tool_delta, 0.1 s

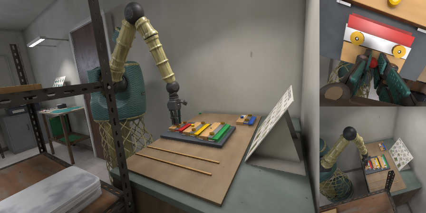R 73 324 1062, 0 100 0, -60 0 -80, 16. Camera 404, -2 19 98, 99 12 0

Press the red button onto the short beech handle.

R500500506500500500484
